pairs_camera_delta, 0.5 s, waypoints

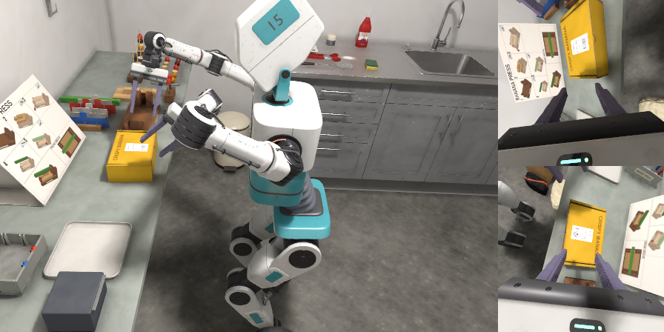R -394 -203 1455, -22 95 21, -95 -17 -25, 70. L -317 -67 1298, -76 50 40, 64 57 51, 70. Base. Camera 1750, 8 -81 -59

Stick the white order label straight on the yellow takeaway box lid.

done
